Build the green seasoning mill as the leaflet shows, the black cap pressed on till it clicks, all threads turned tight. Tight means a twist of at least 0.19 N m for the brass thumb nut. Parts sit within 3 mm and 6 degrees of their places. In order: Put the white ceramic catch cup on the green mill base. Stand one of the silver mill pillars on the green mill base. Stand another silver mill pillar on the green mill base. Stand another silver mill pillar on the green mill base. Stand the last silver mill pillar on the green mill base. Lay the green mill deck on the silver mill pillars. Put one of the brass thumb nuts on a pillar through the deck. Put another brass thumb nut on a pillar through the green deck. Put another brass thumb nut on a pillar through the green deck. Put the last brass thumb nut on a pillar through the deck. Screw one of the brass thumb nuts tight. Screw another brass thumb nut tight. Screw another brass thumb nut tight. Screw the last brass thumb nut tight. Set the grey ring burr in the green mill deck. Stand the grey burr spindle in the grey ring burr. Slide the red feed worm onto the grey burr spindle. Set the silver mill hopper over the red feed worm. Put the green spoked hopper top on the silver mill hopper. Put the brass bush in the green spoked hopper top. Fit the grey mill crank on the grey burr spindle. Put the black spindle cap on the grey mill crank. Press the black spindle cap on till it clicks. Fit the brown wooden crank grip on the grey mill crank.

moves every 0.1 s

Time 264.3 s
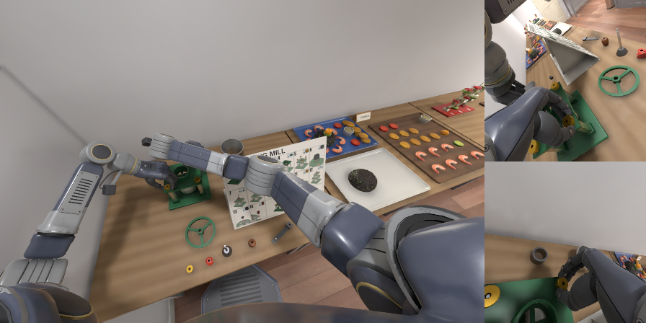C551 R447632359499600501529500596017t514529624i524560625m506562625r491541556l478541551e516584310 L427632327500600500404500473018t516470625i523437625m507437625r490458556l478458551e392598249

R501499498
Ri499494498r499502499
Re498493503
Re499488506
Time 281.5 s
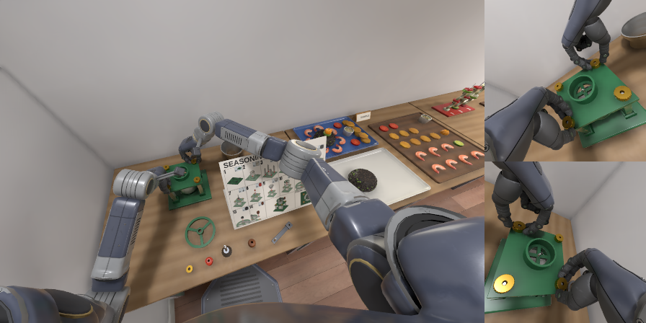C552 R446632359501600500401501516019t514527625i524561626m507562626r490541566l479539559e541581320 L427632326501600499540499408021t515474624i524439626m506436625r490460566l478461559e420621237

R501500498500540501500r500500497e500525488 L500499499500540500500i499503498
R501499499500543501500t503517496i498490497m500491497r500500497l501501497 L501499499501542500500t500491498i499504499r500500497l501499497
R500499499500545500500 L501499499501544499500t499489497i499505498m500506498r500500497
R500500499500546500500t505516496r500500497 L501499499500546499500t499488497i499506499r500500497l501500498
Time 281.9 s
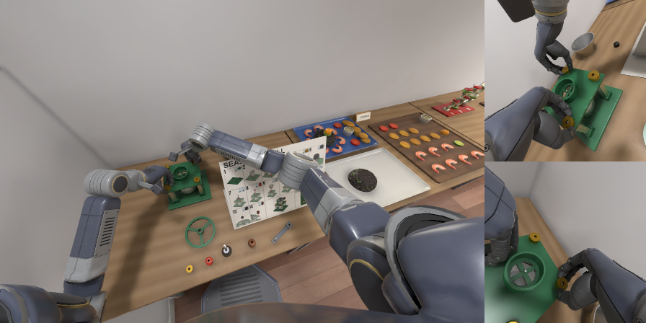C551 R447632359500600500434500575017t513529624i525560626m506561626r490541561l479540555e539589317 L427632326500600499472499404018t516472624i524439625m506438625r490459562l479460556e409616234

R501500499500546500500t505517495r500500497l500500498 L501499499500546500500t499486496i499506498m499507497r500500497l500500498
R501500499500546499500 L501499499501546500500r500500497l500500498
R500499499500546499500r500501497l500500498 L501499499500546499500t498486496m500508497l500500498
R500499498500546500500 L501499499500546499500i499506498r500499497l500499498e479472534
